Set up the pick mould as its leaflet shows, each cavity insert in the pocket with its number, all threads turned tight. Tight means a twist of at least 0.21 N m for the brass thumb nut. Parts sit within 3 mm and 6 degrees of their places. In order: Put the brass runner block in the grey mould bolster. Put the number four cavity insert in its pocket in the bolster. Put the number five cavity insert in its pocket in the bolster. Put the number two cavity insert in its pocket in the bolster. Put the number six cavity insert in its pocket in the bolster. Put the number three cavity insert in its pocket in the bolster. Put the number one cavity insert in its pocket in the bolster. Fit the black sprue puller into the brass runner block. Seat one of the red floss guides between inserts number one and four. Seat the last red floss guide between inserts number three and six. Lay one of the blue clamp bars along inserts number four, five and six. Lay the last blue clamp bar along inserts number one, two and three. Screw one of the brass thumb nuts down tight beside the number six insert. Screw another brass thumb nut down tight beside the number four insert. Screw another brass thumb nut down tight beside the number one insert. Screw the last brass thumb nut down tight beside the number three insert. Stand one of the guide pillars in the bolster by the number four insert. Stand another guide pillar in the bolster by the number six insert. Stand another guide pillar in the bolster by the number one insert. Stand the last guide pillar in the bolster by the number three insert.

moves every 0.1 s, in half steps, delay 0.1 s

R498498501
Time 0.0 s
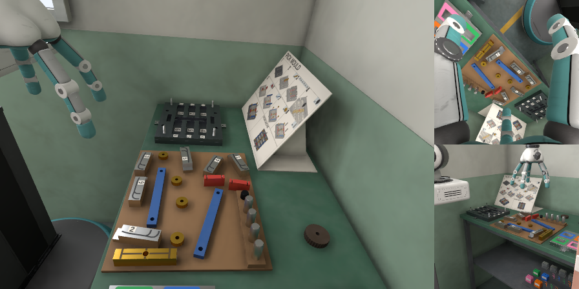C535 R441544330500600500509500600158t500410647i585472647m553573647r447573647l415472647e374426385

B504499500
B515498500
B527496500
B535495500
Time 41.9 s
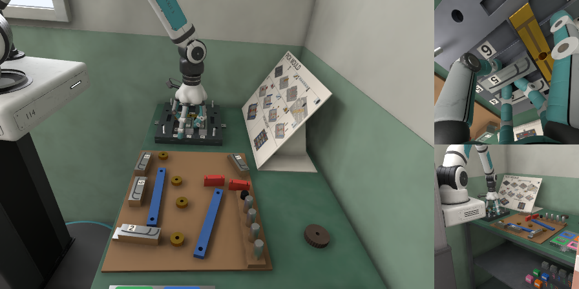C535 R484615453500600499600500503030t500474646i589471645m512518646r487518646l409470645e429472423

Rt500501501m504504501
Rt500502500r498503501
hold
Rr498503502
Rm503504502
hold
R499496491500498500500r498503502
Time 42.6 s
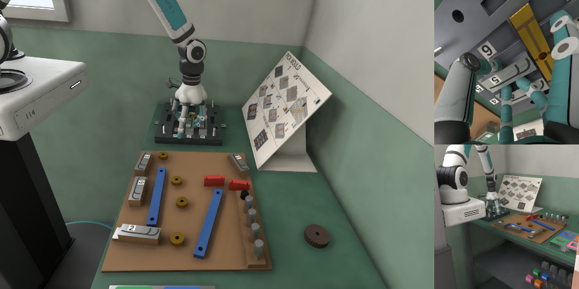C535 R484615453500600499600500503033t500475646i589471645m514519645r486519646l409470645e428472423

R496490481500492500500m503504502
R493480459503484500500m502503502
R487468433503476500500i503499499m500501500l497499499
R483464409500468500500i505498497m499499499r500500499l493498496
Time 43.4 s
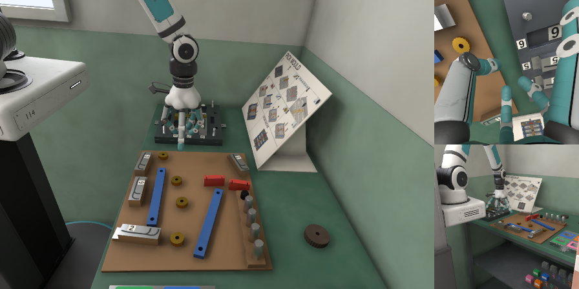C535 R480606425500600501592500538037t500474646i603467638m516522646r484522646l398467638e421463408

R480498385500460500500l491497492
R477498384499460498500i506498495
R477500384497460500500
R478500386497460500500l498499498
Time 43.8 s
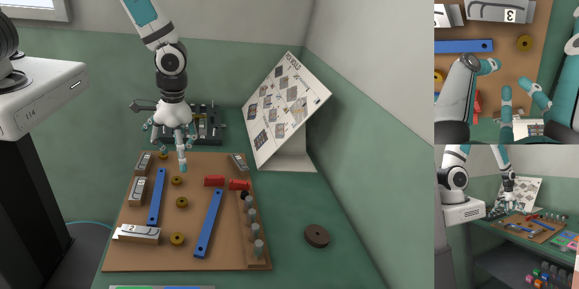C535 R476606400500600501577499564038t500473647i612464630m516522646r484522646l389464630e418460397

R480500385498462501500
R479498383498462501500
R480498385499460498500
R480500385499460498500
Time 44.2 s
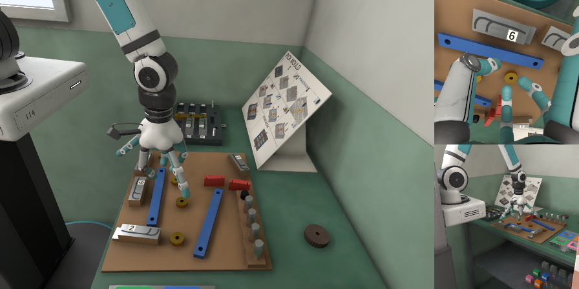C535 R472606375500600501555499583038t500473647i613463629m516522646r484522646l387463629e417459387

R480500385497460500500
R480502389498462501500
R482504398498462501500
R486510417497468500500
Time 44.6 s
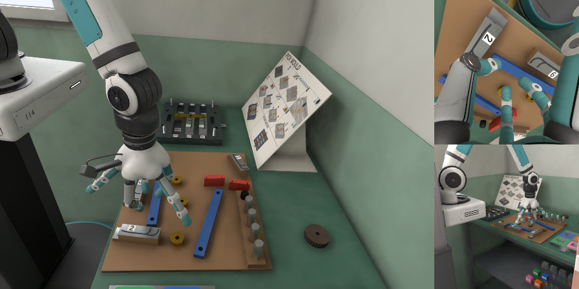C535 R467607351500600501529499596038t500473647i613463629m516522646r484522646l387463629e415460376

R489514439497476500500
R493516466498484501500
R497512485
hold
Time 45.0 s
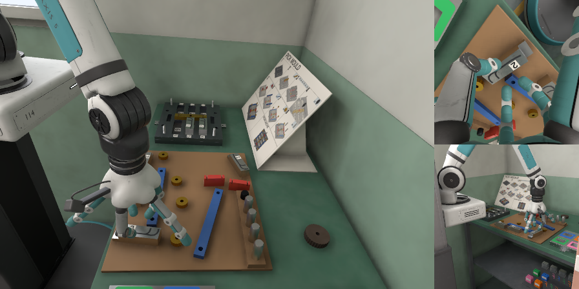C535 R466610339499600501513499599038t500473647i613463629m516522646r484522646l387463629e417463369

R498500501499500498500
R498498501
hold
hold
hold
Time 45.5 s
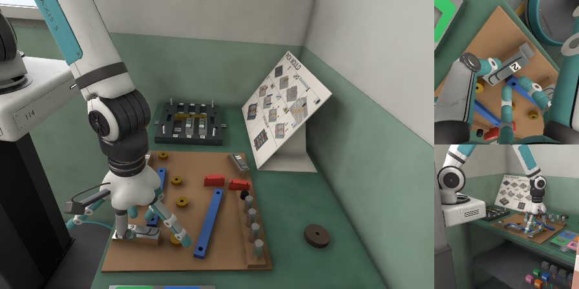C535 R466611339500600500512500599038t500473647i613463629m516522646r484522646l387463629e417463368

hold
R498500501
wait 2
R498500501500496500500t500499499
R497504502500494500500t500498499m501502500r499502500
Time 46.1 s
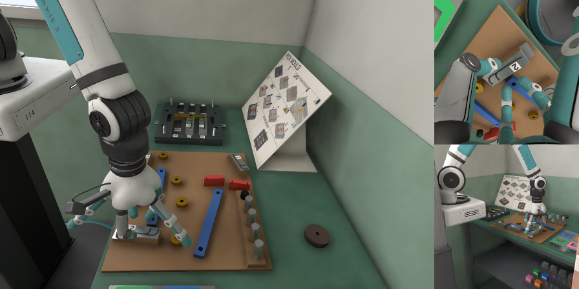C535 R466611339500600500512500599038t500473647i613463629m516522646r484522646l387463629e418463368

R497512502500494500500t500498500
R498518501
R500522500
R498522501
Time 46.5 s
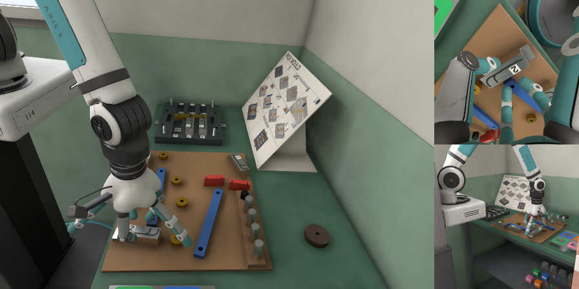C535 R466613340499600500509500600041t500471646i613463629m517523646r483523646l387463629e419465367

R497516500
R497508500
hold
R498500501
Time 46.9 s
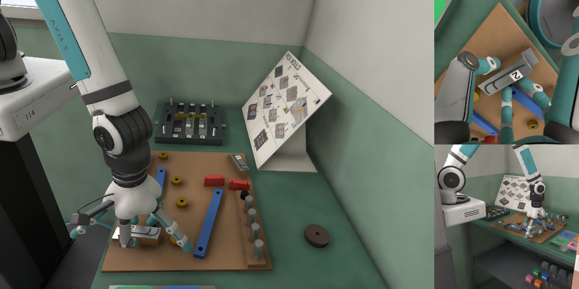C535 R466617340500600500509500600042t500471647i613463629m517524646r483523646l387463629e422467366

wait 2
Rt500502500m500499500r501499500
Rt500505500m497496500r503496500
Rt500509500m495493500r505493500
Rt500505500m494491500r506491500
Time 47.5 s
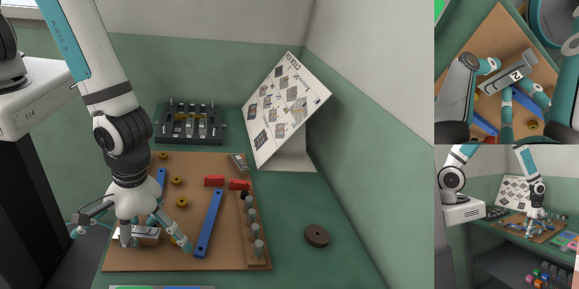C535 R466617340500600500509500600039t500473647i613463629m516523646r484522647l387463629e422467366

Rt500501500m497496500r503496500
Rt500503499m500499499r500499499
Rt500513494i498500501m496494495r504493495l503501503
Rt500521488i496501504m491487491r509487491l505502504
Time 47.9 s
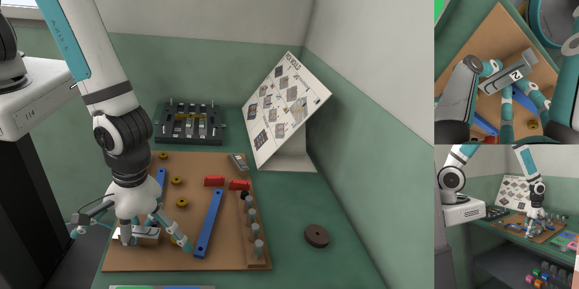C535 R466617340500600500509500600029t500477647i613463629m513518647r487518647l387463629e422467366

Rt500525484i494502505m488482488r512482487l506502505
Rt500524485i494502505l506502505
Rt500523486i494502505l506502505
Ri494502505m490482489r510482489l506502505
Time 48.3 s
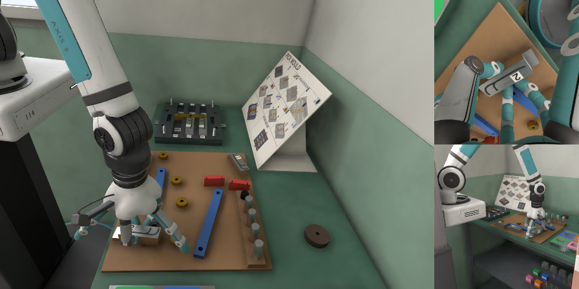C535 R466618340500600500509500600025t500480646i606465635m511518646r489518646l394465635e422467366

Ri494502504r509481489l506502504
Ri494502504m491482489l506502504
Ri495502504l506502504
R499496498i494502504l507502504
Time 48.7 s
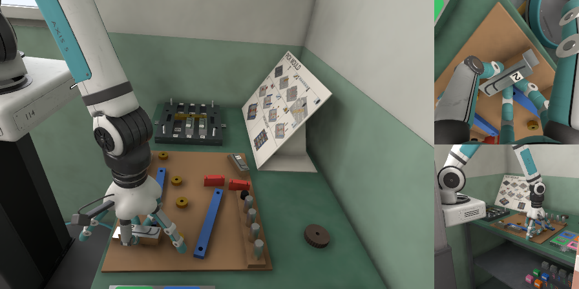C535 R466618340500600500509500600025t500480646i599468640m511517646r490517646l401468640e422467366

Ri496502503r508481489l507502504
Ri499500500
Ri501500499m492481489l505502502
hold
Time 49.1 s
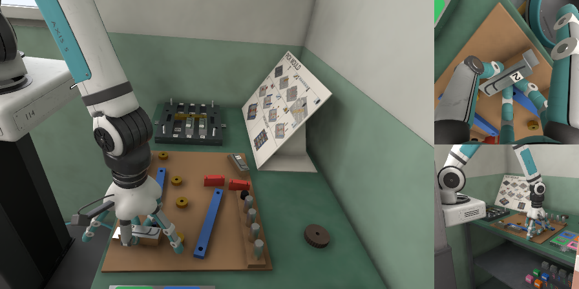C535 R466618340500600500509500600025t500479646i595469643m511517646r489517646l408470644e422467366

Ri498501501
R498490501
R498482501i496501502
R499468513499504498500
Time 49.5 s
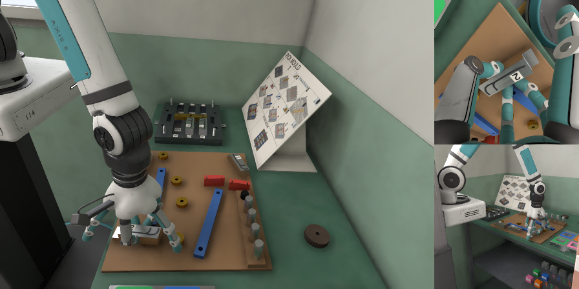C535 R466617340500600500509500600025t500479646i594470643m511517646r489517646l411471645e422467366

R501450533499512498500
R504430558500520500500i497501501m492481489r507481489
R509422582500526500500
R513430601502530499500
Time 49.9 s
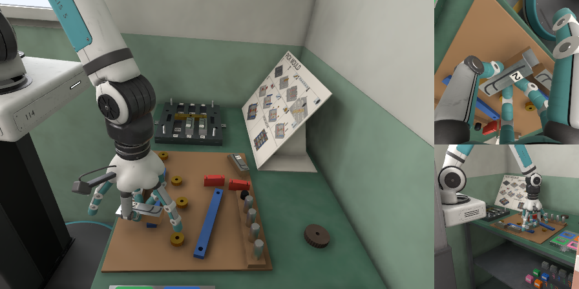C535 R467606349500600500520500598025t500479646i591470644m511517646r489517646l411471645e415461373

R513444616502532499500
R514460620500534500500
R514478620500534500500
R514492620502534499500
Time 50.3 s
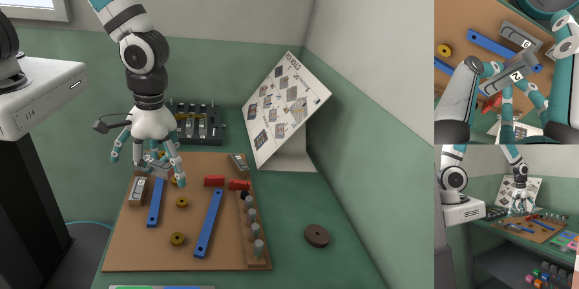C535 R470595374501600499543501590025t500479646i590471645m511517646r489517646l411471645e406454386

R515496622503534500500i499500500m493481489r506480489
R515498622503534500500
R512498621502534499500
R512496621502534499500
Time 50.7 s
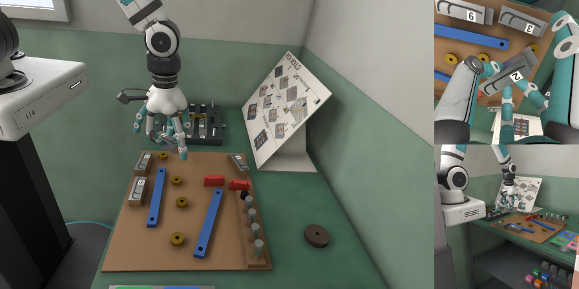C535 R473595400500600499565501576025t500479646i589471645m511517646r489517646l411471645e407454395

R515496622504534499500
R516498621504534499500m494480489
R515496619502534499500
R514496620502534499500
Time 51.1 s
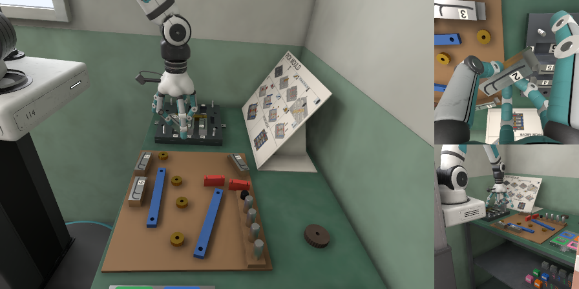C535 R476595427501600499582500557025t500479646i589471645m511517646r489517646l411471645e411456404

R515496622503534500500
R515496622503534500500
R515496622502534499500
R514500617502534499500
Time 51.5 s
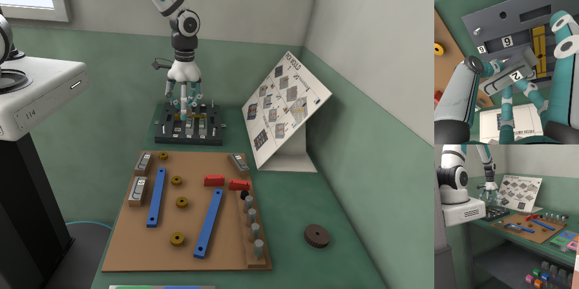C535 R479595453500600499594500534025t500479646i589471645m511516645r489516646l411471645e415461415

R515504614502532499500
R513516601503530500500t500524485m495481489r505480489
R510534584503526500500
R506546557502520499500
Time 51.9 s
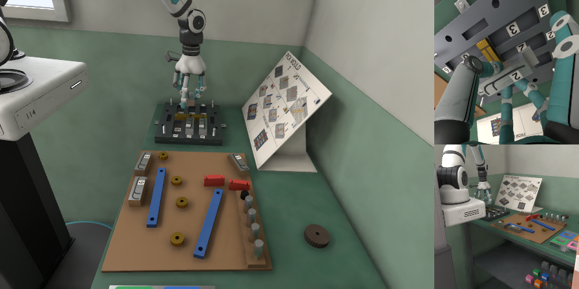C535 R482599477500600499599500511025t500479646i589471645m511516645r489516646l411471645e420468428

R502548530502512499500
R501540512
R500526500
R499512498502500499500
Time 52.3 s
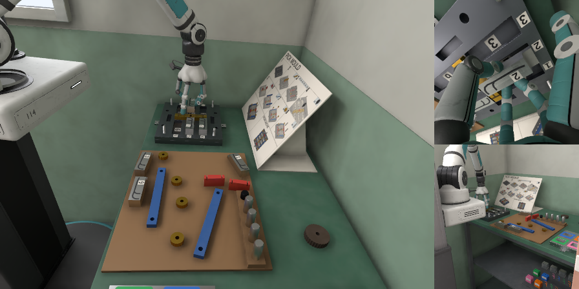C535 R483609484500600499600500504025t500479646i589471645m511516645r489516646l411471645e425476435

hold
Rm496481490r504481490
hold
hold
R500496497501500502500
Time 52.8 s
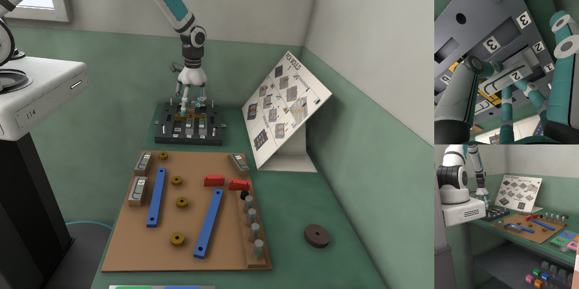C535 R483611484501600500600499503025t500479646i589471645m511516645r489516646l411471645e426477436

R502498496501500504500
R500500497
R499500498
R499500498
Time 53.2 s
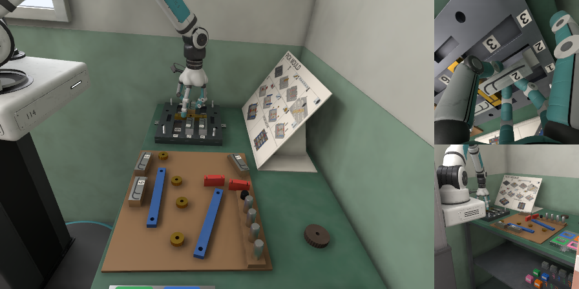C535 R484611483498600500600502503025t500479646i589471645m512516645r489516646l411471645e427478436

R498502497
R498504497
R499504498
R499504498
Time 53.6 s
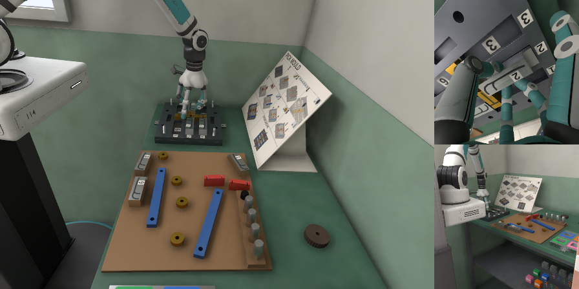C535 R484613483499600500600501503025t500479646i589471645m512516645r489516646l411471645e428479436

R498504497
R498504497m497480490r503481490
R498504497
R498504497
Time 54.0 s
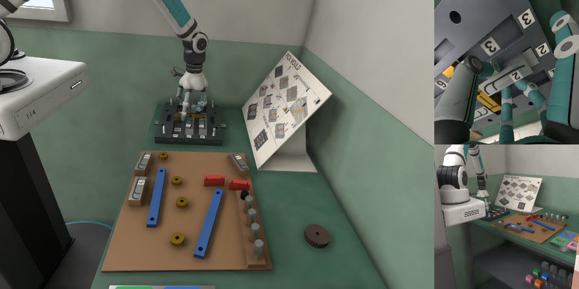C535 R484615483499600500600501503025t500478647i589471645m512516646r489516646l411471645e428480437

hold
hold
R499494498
hold
hold
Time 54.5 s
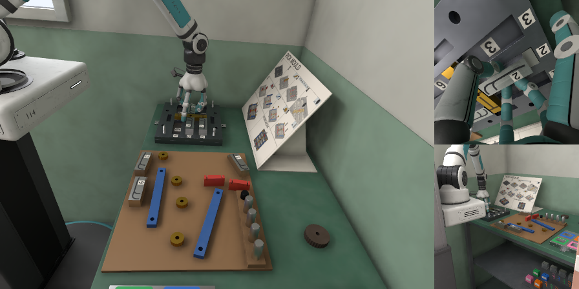C535 R484615483498600500600502503025t500478647i589471645m512516646r489516646l411471645e429481437

hold
R499498498t500516492m498488495r502488495
Rt500503499m500498499r500498499
Rt500499500m501500500r499500500
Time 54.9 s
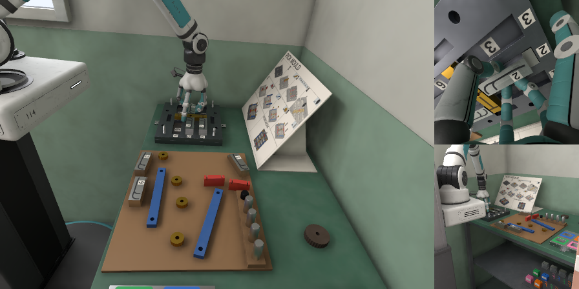C535 R484615483498600500600502503026t500478647i589471645m512516646r489516646l411471645e429481437

Rm501500500r499500500
Rt500499499m501500499r499500499
Rm501501499r499501499
Rt500498500i503499499m502503500r498503500l497499499
R496498498t500498500
Rt500497500m502501500
